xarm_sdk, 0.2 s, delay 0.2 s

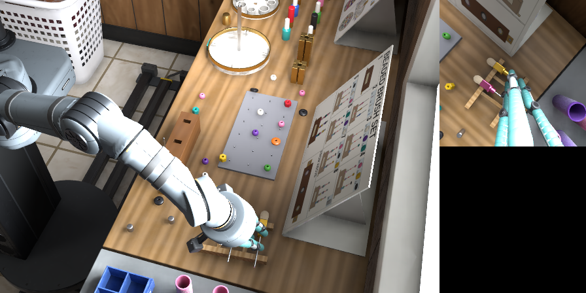R 730 -132 48, 30 34 -89, 95 -13 27, 23. Base. Camera 846 -713 1122, -20 59 -78, 96 30 -2
arm.set_servo_cartesian([730.0, -132.3, 48.0, 163.2, -21.2, 88.5])
arm.set_gripper_position(150)
base.move(0.0, 0.0, 0.0)

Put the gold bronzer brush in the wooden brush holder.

arm.set_servo_cartesian([736.1, -125.8, 31.6, 163.2, -21.1, 88.4])
